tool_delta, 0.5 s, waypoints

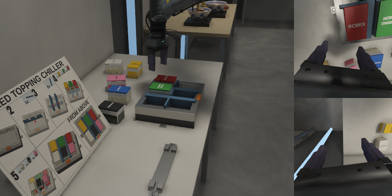R 27 298 1653, 0 100 0, -14 0 -99, 94. L 36 463 1183, -1 100 0, -60 0 -80, 78. Base. Camera 594, -1 47 88, 100 2 0

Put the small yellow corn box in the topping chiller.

R500500500 L402457498500500566500 B500500500
